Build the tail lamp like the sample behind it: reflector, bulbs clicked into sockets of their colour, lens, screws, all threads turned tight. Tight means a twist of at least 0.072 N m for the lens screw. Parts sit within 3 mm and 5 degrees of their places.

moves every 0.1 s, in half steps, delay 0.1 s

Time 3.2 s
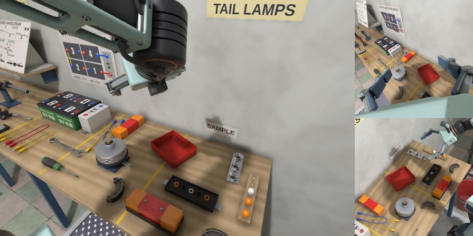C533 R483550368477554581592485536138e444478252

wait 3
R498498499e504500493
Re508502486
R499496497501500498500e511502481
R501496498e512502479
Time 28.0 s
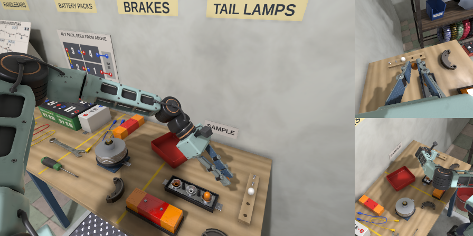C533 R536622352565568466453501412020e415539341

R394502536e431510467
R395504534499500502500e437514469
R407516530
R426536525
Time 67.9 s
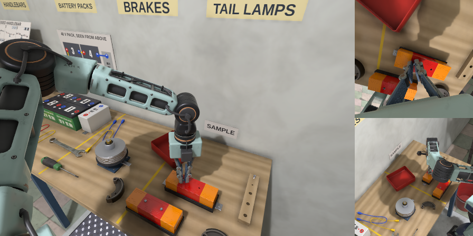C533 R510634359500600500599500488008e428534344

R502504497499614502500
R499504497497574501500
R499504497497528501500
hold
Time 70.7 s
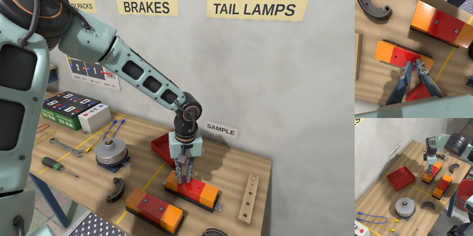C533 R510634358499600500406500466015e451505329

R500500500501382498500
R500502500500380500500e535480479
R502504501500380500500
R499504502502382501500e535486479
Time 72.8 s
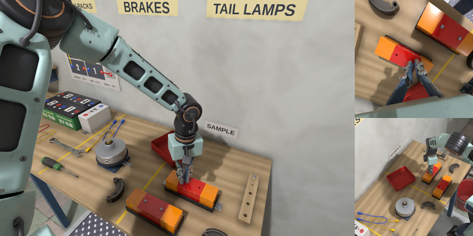C533 R510634358500600500400500493008e448508331

R501504503500620500500
R501504503500618500500e466534524
R502504501500618500500
R502504501500620500500e468538523
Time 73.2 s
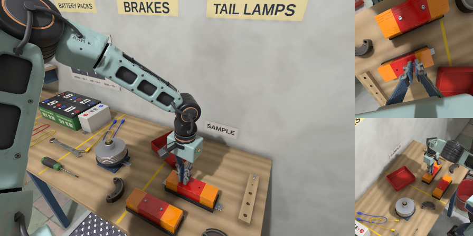C533 R510634358500600500432500573008e441514335

R502504501497620501500
R502504501497622501500e472540521
R502504501500622500500
R502504501500618500500e476538518
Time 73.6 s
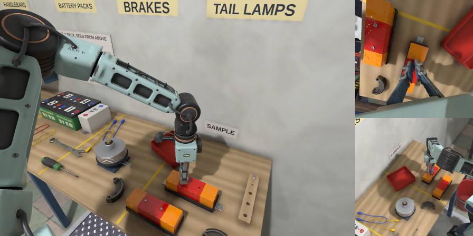C533 R510634358500600500514500599008e435521339

R502504501497620501500
R502504501497618501500e479538516
R503504499498620499500
R503504499498620499500e481536512
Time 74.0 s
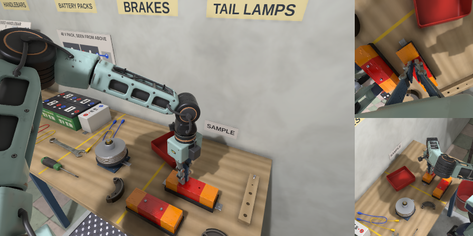C533 R510634359500600500586500551008e431529343

R503504499498620499500
R501504498497620501500e487534511
R501504498499618502500
R501504498499612502500e490532510
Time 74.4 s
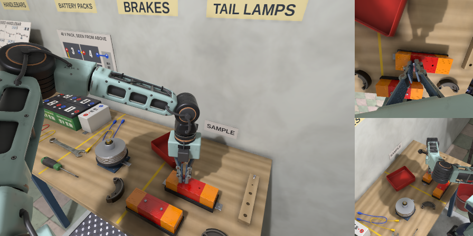C533 R510634359500600500594500466008e428535344

R500504500500570500500
R500504500498526499500
hold
hold
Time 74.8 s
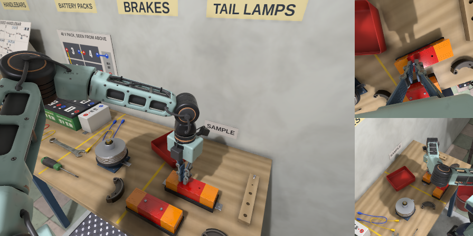C533 R510634359500600500579500438008e426538345

R500500500500474500510
R500496500500442500507
R500494500500412500500e507476492
R501496498500392500500
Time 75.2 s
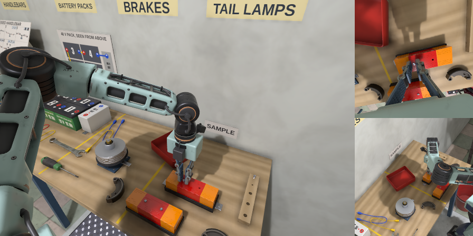C533 R510634359500600500596500473015e428535344

R500498500500384500500e514472492
R500498500502382501500
R500500500503380499500e516470488
R501500498501380498500
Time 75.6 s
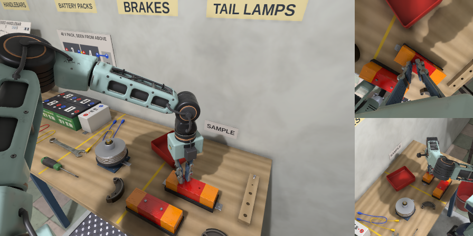C533 R510633359500600500583500556015e431528342

R500500500501380498500e516470488
R500500500500382500500
R501502498500382500500
R500500500500380500500e523466483
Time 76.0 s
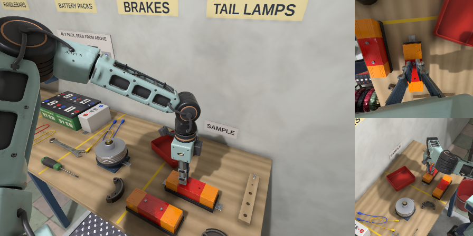C533 R510634358500600500509500600015e436520339

R500500500500380500500
R499500502500382500500e526468483
R500500500503380499500e527468481
R500500500503382499500
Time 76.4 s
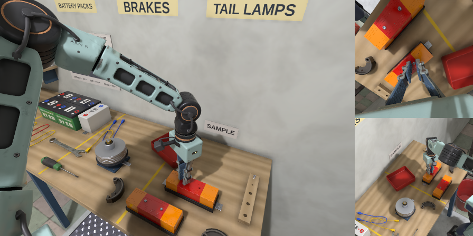C533 R510634359500600500428500570015e441514335

R500500500500380500500
R500498500500382500500e533472478
R500500500500380500500
R500500500501382498500e533474478
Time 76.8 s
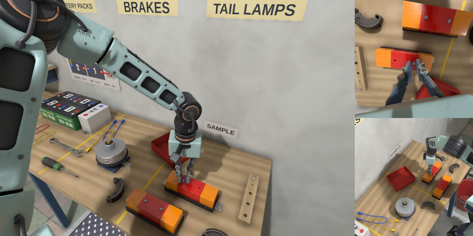C533 R510634358500600500401500488015e449507330

R502498501503380499500
R500500500500382500500e536478477
R500502500500382500500
R500504500500380500500e534486480
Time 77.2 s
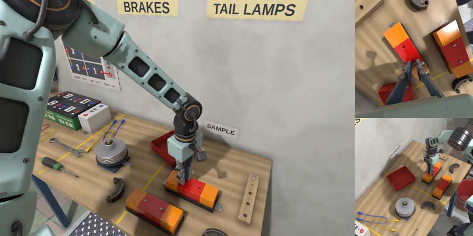C533 R510634359500600500447500415015e457502325

R501504498502380501500
R500504500502388501500
R499502502500432500500e518494489
R501504503501474498500
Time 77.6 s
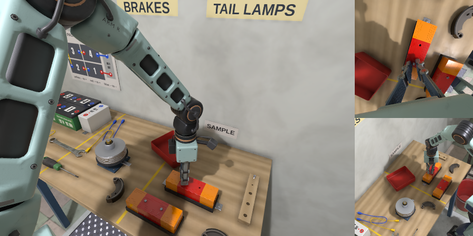C533 R510634358500600500518500402015e464499321

hold
R500502500
R500502500499508502492
R500504500499530502492
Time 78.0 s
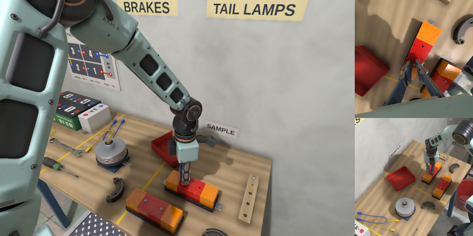C533 R510634359500600500519500402013e463499321

R498504499500556500487
R499502502500586500500e470512520
R499502502500608500500
R499502502500618500500e462520527
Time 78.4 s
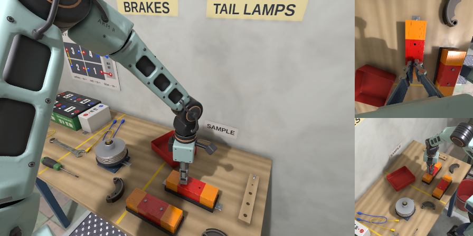C533 R510634358500600500462500407008e458501324

R499502502499620502500
R499502502497620501500e462526527
R499504502498620499500
R498504503500622500500e459530527
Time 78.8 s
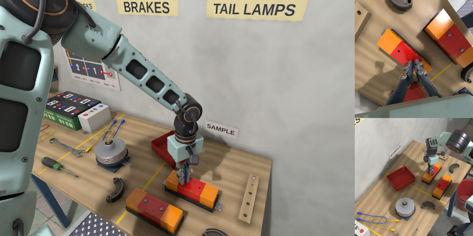C533 R510634358500600500404500471008e450506329

R501504503500622500500
R501504503499622502500e464534528
R501504503499620502500
R502504504498620499500e466538524
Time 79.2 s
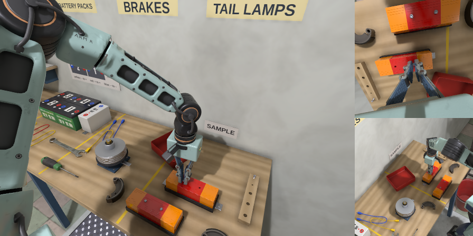C533 R510634358499600500417499556008e443512334

R502504504498622499500
R502504504498622499500e469540522
R503504502500622500500
R503504502500620500500e472540521
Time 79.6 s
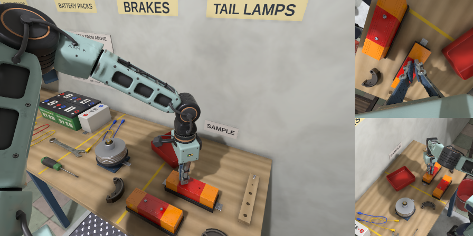C533 R509634358500600500491500600007e437519338

R503504502498622499500
R502504501498622499500e477540517
R503504499498622499500
R503504499500620500500e482538515
